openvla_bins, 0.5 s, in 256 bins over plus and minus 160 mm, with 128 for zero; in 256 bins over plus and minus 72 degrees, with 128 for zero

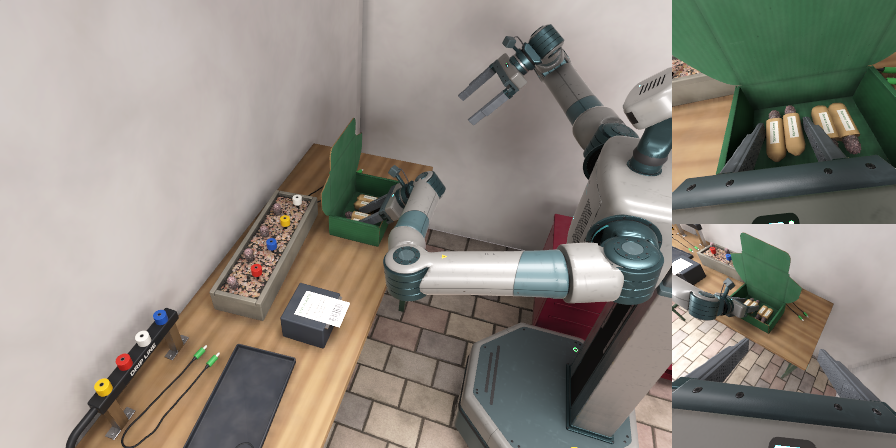R 392 -346 1391, -66 55 51, -2 -69 72, 128. L 73 -18 1444, -70 32 64, 35 -62 70, 71. Base. Camera 1769, -1 -75 -66

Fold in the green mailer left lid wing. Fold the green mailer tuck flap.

128 128 128 128 128 128 255 136 98 97 128 128 128 141 128 128 128
